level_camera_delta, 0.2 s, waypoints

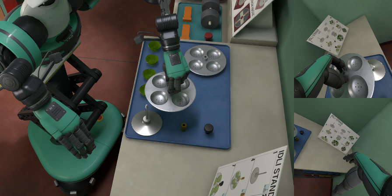R -199 754 455, 0 100 0, 85 0 -53, 96, tips 15 -12 123, 21 106 124, 4 106 125, -13 107 122, -28 104 102. L 72 908 745, -2 100 -1, -31 1 95, 12, tips 15 -33 123, 24 -61 125, 6 -61 125, -10 -43 56, -22 -42 51. Base. Camera 1073, -1 79 61, 100 1 0

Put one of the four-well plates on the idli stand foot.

R500500500 L472501487499503500488t501483494i499508497m500509496r500501500l500500500 B500500500
